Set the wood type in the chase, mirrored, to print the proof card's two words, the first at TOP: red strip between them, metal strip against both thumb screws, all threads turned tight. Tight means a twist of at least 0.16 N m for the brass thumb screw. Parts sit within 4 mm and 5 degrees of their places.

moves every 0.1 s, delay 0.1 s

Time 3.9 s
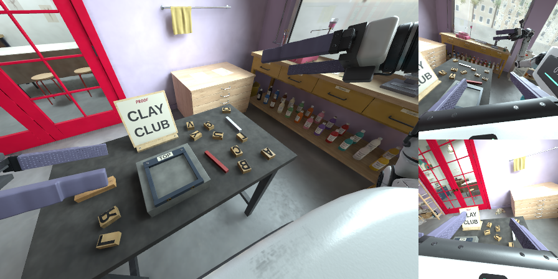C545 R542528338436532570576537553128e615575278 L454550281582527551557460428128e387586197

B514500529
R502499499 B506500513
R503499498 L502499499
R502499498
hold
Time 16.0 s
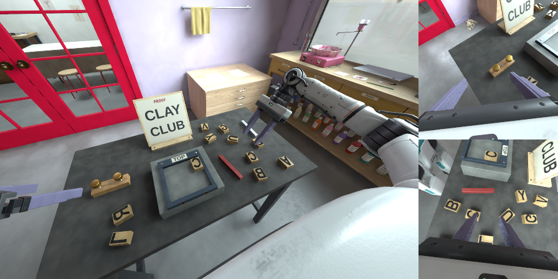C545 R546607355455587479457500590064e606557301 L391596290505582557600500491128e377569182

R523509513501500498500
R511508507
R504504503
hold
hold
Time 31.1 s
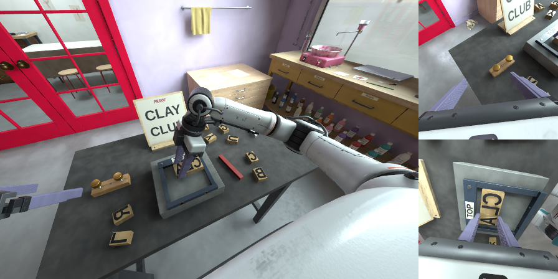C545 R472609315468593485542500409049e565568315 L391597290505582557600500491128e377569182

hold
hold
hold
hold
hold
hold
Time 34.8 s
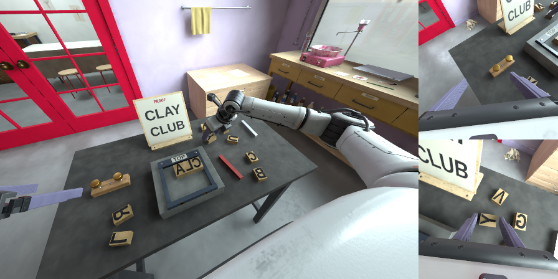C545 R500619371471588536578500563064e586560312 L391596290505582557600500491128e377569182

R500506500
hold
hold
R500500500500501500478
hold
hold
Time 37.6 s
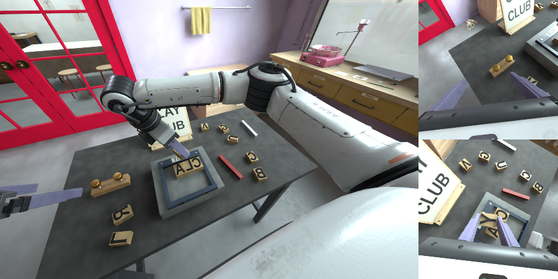C545 R473596325533592524565496424049e526532315 L391597290505582557600500491128e377569182

R481505470504516498500e464486476
R489510482502508499500e480494485
R496511494e494499495
R500508500e500501500
hold
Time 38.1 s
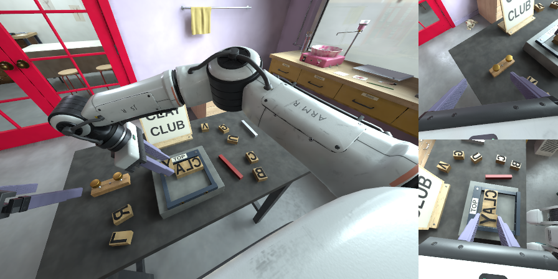C545 R466598312543588519541500409049e510525305 L391596290505582557600500491128e377569182

R500500500
hold
hold
hold
R499504499
R499509499501500500500e498500498
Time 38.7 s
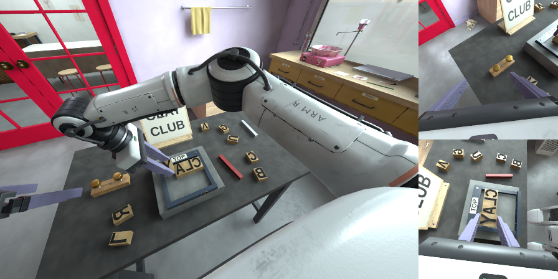C545 R466600312543588519542500409049e510525305 L391596290505582557600500491128e377569182

R499510499e497498497
R499509499e498496497
R501507500
R502505501
R501505501
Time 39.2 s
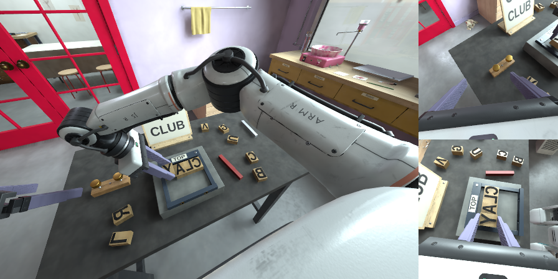C545 R465604311543588520542500409049e509525304 L391596290505582557600500491128e377569182

R501507501
R501509501
R501508501
hold
R501501500
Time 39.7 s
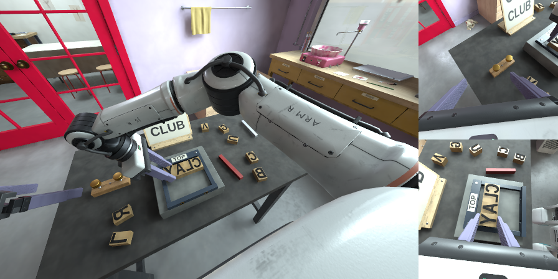C545 R466608312543588520542500409049e509527304 L391596290505582557600500491128e377569182

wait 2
R501501500500500500510
R501501501500500500505
hold
R501500501
hold
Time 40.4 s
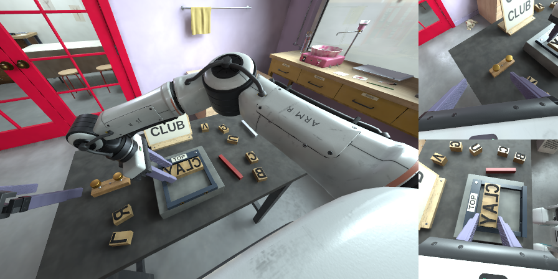C545 R466608312542588520541500409054e509527305 L391596290505582557600500491128e377569182

hold
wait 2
R500493500
R501486500500499500500
R510478503499495501500
R521474507497489502482e531473514
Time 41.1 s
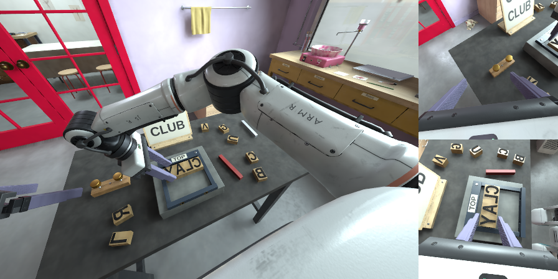C545 R466605312542588520542500409054e509525305 L391596290505582557600500491128e377569182

R532480511494478504500e550471521
R540490513492467505500
R542497513493461505500
R541500513495460504500
R540500513497460504500
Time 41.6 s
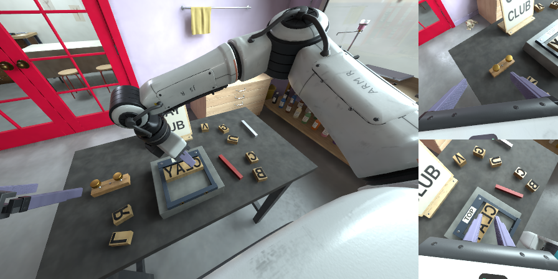C545 R483597318523593527579498439036e538513315 L391596290506582557600499491128e377569182

R541501513499460503500
R542502513502460502500
R541504512504460502500e582512483
R540505512507460501500e583518473
R538508512508462501500e580527464
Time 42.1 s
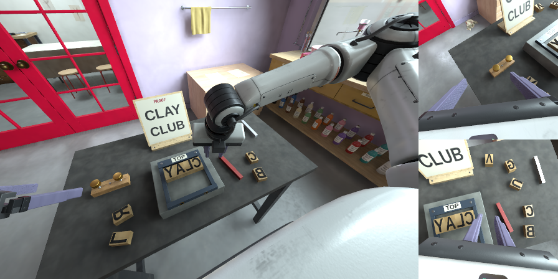C545 R505598325493593535599503511036e582516314 L391596290506582557600499491128e377569182

R531518510508469501500
R523526507507477500500
R512525503504487499500
R504518501e504513497
R500509501
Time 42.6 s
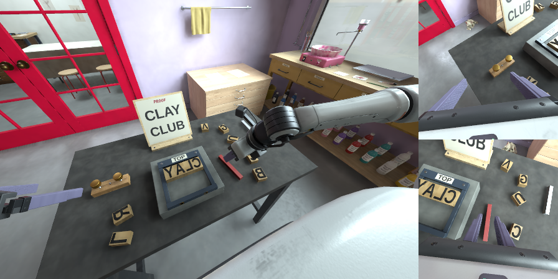C545 R520608329472588538581500559036e611530299 L391597290505582557600500491128e377569182

R500503501500501500500
R500500500
hold
hold
hold
R501506500
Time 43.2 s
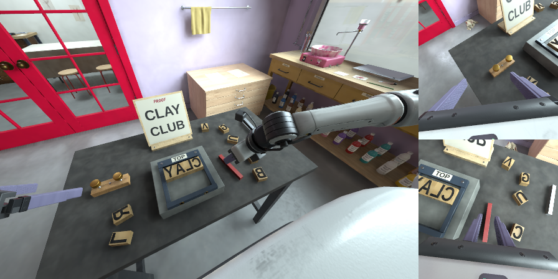C545 R520610329473588538581500559036e611532299 L391596290505582557600500491128e377569182

R501513500
R501520499500501500500
R501523499
R501519499
R500513500
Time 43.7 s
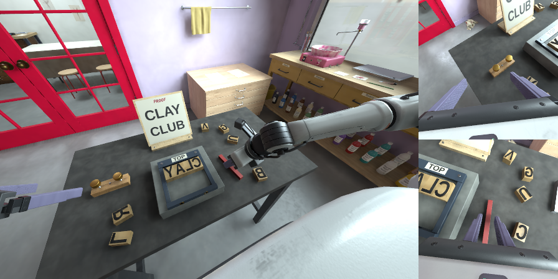C545 R520618329473588538581500558036e610534300 L391596290505582557600500491128e377569182

R500506500
hold
hold
R500500500500500501473
hold
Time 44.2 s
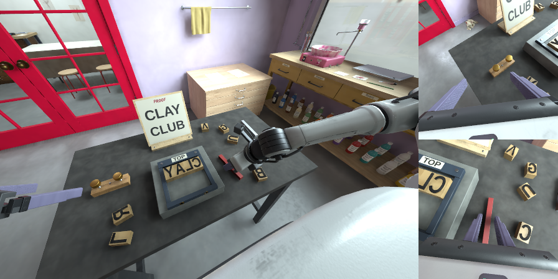C545 R520621329473588538581500558036e609535301 L391596290505582557600500491128e377569182

hold
hold
hold
hold
hold
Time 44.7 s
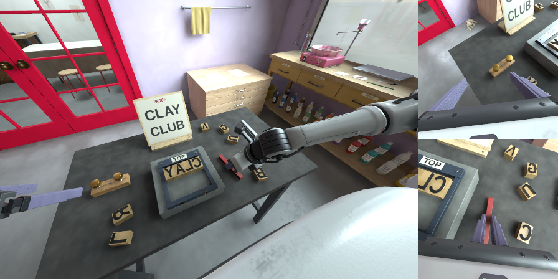C545 R520621329472588538581501558015e609536301 L391596290505582557600500491128e377569182

hold
R500494500
R500487500500499499500
R498475499500495498500
R494464497499489498500
R487460492497478496500
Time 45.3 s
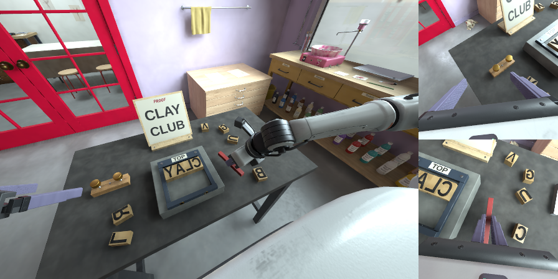C545 R520613329472589536578499562015e611534299 L391596290505582557600500491128e377569182

R479462486496468495500
R470469482496463495500
R463478478497462497500
R459486476498461500500e473485520
R457492475498461503500e470489520
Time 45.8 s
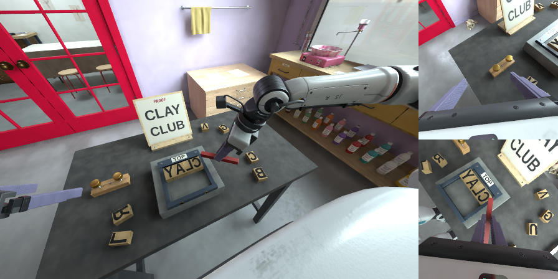C545 R505596320464593511527499596015e605526303 L391596290505582557600500491128e377569182

R457496475498462505500
R457499475499463506500
R461504477500470506500
R467508481500479506500
R481511489500489504500
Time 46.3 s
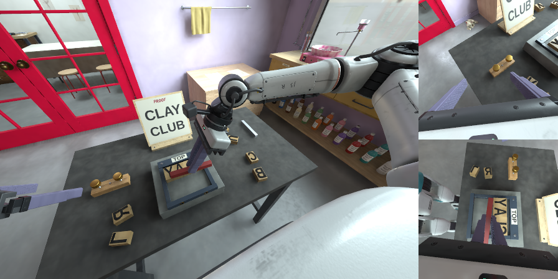C545 R482596307458589483464501593015e586524314 L391596290505582557600500491128e377569182

R494512497
R500508500
hold
hold
hold
hold
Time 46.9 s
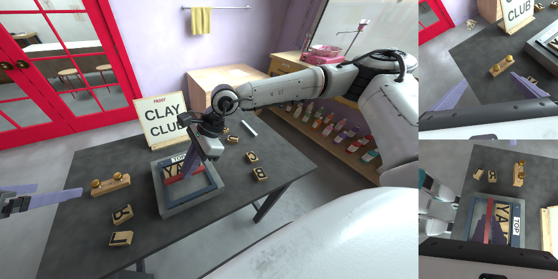C545 R479600305457588480458500591015e582527317 L391596290505582557600500491128e377569182

R503506502502500496500e495493501
R505511503503500493500
R503513502502500495500
R501512501
R499508499
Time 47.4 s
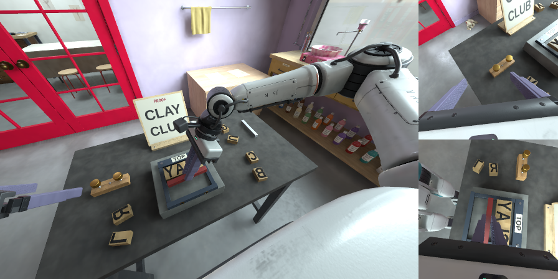C545 R481604306463591483458500591015e579525317 L391596290505582557600500491128e377569182

R497504498
R498505499499500502500
R500506500498500504500
R501506501498500505500
R501505500499500504500
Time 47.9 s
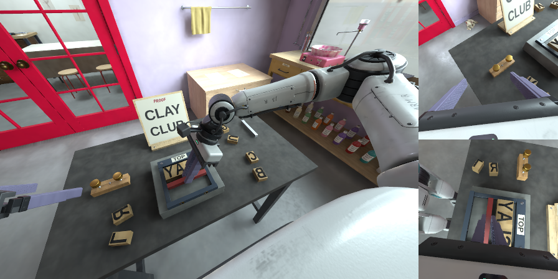C545 R480607305460589481458500591015e579528318 L391596290505582557600500491128e377569182

hold
hold
hold
R500500500500500500510
R500500500500500500505
hold
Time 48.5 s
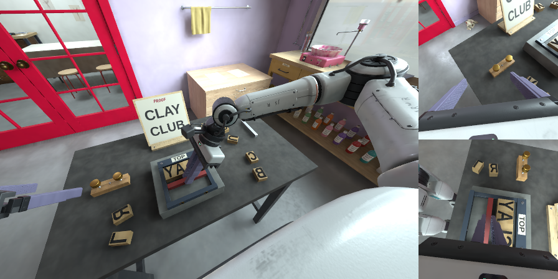C545 R480608305457588481458499591015e582530317 L391596290505582557600500491128e377569182

hold
R500497500
R500492500
R500490499
R501491498
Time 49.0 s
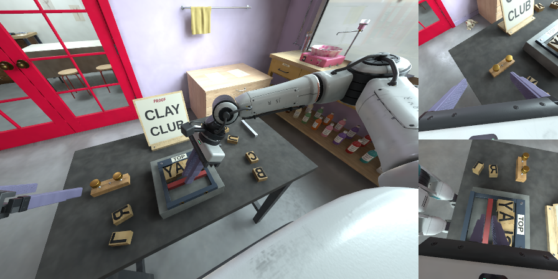C545 R480606305457588481458499591020e582529317 L391596290505582557600500491128e377569182

R502493495500500500480
R503496492
R504499490
R504501490
R503504493
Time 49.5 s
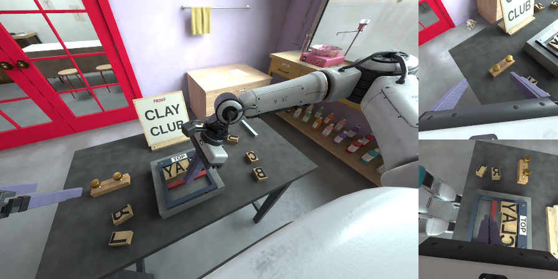C545 R482604301457588481458499591000e584528316 L391596290505582557600500491128e377569182

R502508496
R501510499
R500509501
R499506504
R497503507
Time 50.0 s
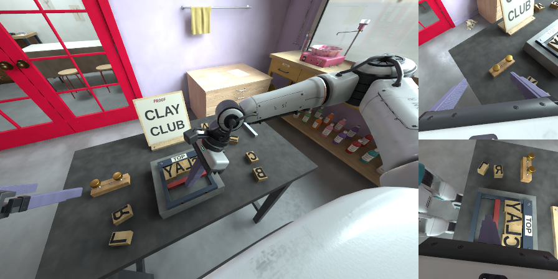C545 R482608300457588481458500591000e584530316 L391596290505582557600500491128e377569182

R496501509
R495500509
R495500509e494497502
R496500509
R497500508
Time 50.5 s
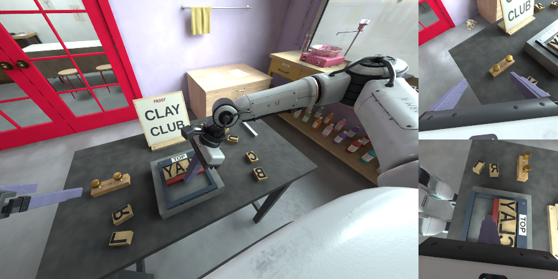C545 R480609305457588481458499591000e582530317 L391596290505582557600500491128e377569182

R498501506
R498500504
hold
hold
R501499499
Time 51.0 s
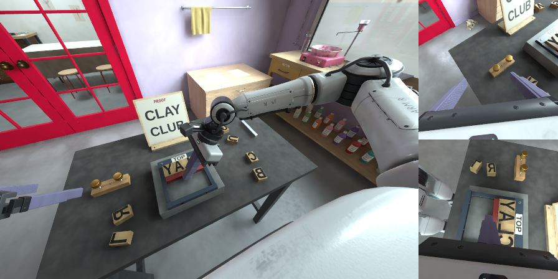C545 R479609307457588481458500591000e580531318 L391597290505582557600500491128e377569182

R501498499
hold
hold
hold
R500494500
R501487501
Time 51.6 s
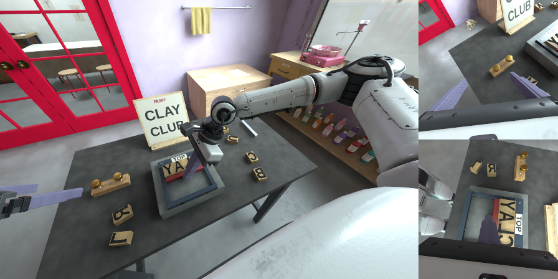C545 R479608307457588481458499591000e581530317 L391596290505582557600500491128e377569182

R506479507500502500500
R514476515500504499536
R526483529500511497500
R535493542501520496500
R540501547502526495500e530496484
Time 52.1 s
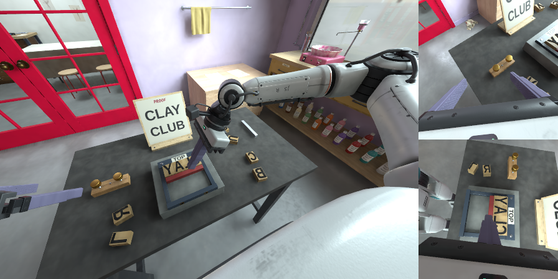C545 R486599314457589485466500594000e588527314 L391597290506582557600499491128e377569182

R541505548503529496500e526497484
R540507548503531497500
R541507548503531498500
R541507548504531500500
R541507547504530502500
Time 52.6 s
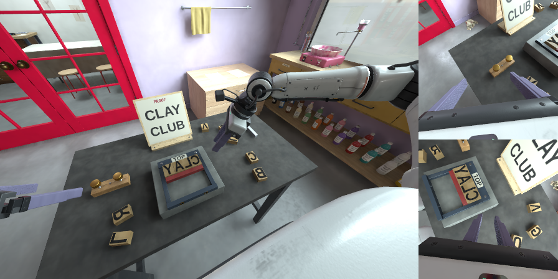C545 R508601340462592511520497598036e602528306 L391596290506582557600499491128e377569182

R541507547504530503500
R541506548505530504500e515505487
R541506548506530506500e513505488
R541505548506529507500e511506490
R542506547506528508500e507506493
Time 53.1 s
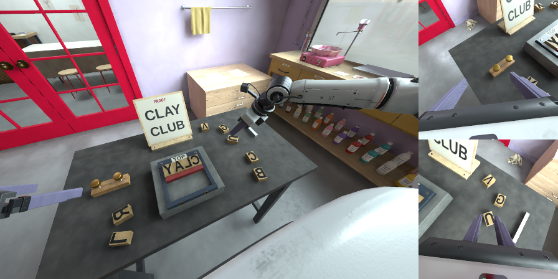C545 R530604367469587539570494571036e612532298 L391596290505582557600500491128e377569182

R540506545506525509500
R535506539505517507500
R529506532503510503500
R519506521
R509506511501501500500
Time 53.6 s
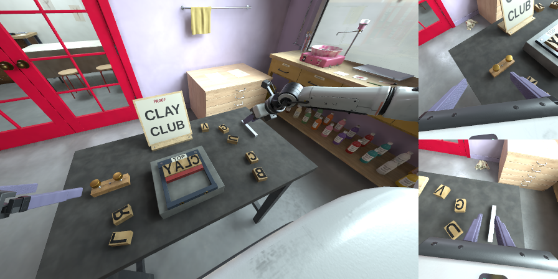C545 R550608389477580556592500539036e613535296 L391596290505582557600500491128e377569182

R503504504
hold
hold
hold
hold
R500506500
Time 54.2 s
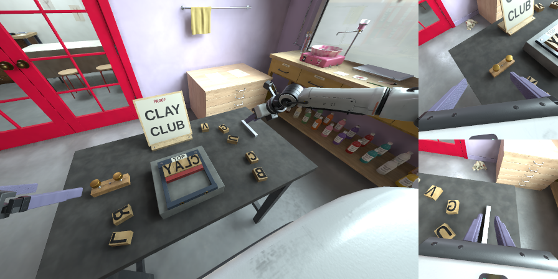C545 R553610392477579557592499538036e613535297 L391596290505582557600500491128e377569182

R499513499
R499520499
R500524499
R500520500500500501500
R500513500
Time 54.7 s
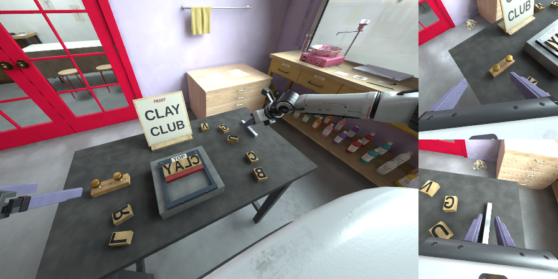C545 R553617392477579557593499538036e611537299 L391596290505582557600500491128e377569182

hold
hold
R500500500
R500501500500500500473
hold
hold
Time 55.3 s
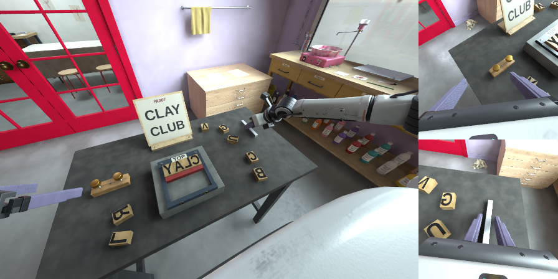C545 R552621392476579557592500538036e611537299 L391596290505582557600500491128e377569182

hold
hold
hold
hold
hold
R500493500
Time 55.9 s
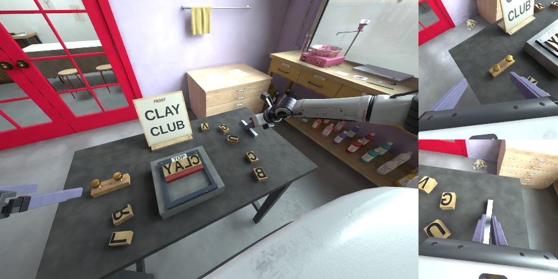C545 R552621392476579557592500538015e611537299 L391596290505582557600500491128e377569182

R499486498
R490479487499498499500
R479476474498494498500e507491491
R469478461497487496500
R462483452495479495500
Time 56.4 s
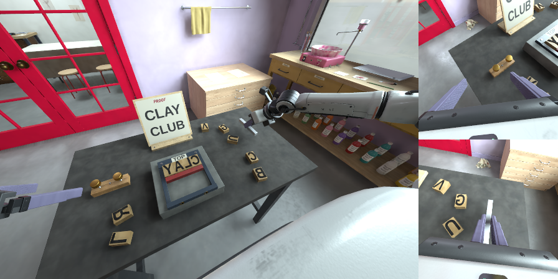C545 R547612384475580554590499544015e613535297 L391596290505582557600500491128e377569182

R460485448494474495500
R460486447494471496500
R459486447495470497500
R459485446496470498500
R459486446496470499500e492491508
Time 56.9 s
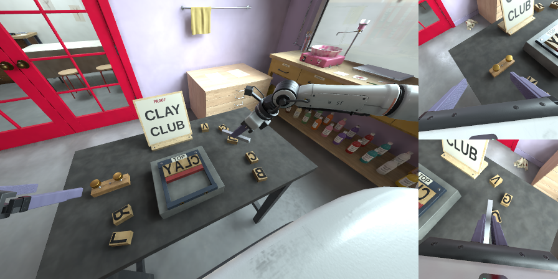C545 R525604355461587530557498582015e614533295 L391596290505582557600500491128e377569182

R459486446497469500500e490489510
R459485446498469502500
R460485446498470504500
R460484446498470506500
R460485446498471507500
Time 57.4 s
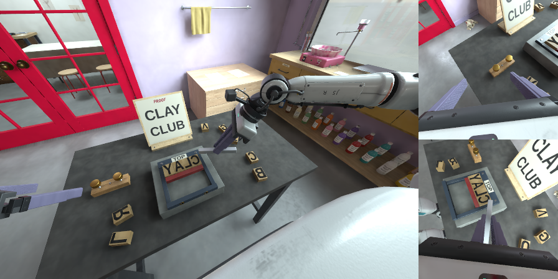C545 R503596326450586500504502600015e609529301 L391596290505582557600500491128e377569182

R460487446499472508500e477494517
R462492449500475508500
R470505459500482507500
R479518472499489505500
R490521487
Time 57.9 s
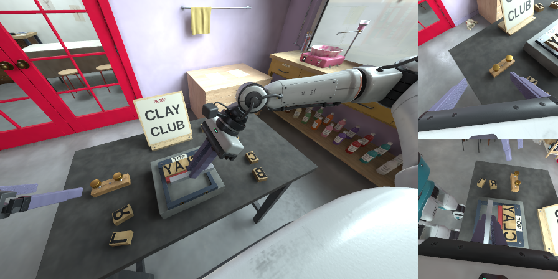C545 R484594300445580476460500592015e597528310 L391596290505582557600500491128e377569182

R497517497
R500509500
hold
hold
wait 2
R501506501502500497500
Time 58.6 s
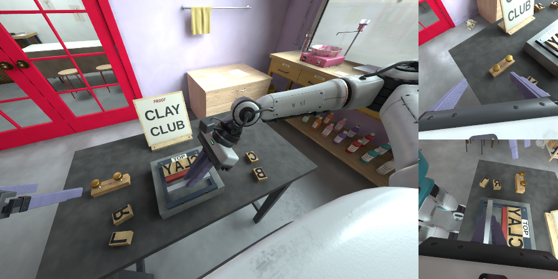C545 R483600298444579475459500591015e594531312 L391596290505582557600500491128e377569182

R502511501503500494500
R502513501502500495500
R501512500
R499508499
R497504499
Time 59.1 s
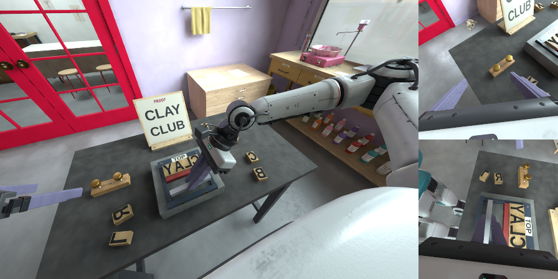C545 R483605298449583477458500591015e591531313 L391596290505582557600500491128e377569182

R498504500499500502500
R500505500499500504500
R501505500498500505500
R501505500498500504500
hold
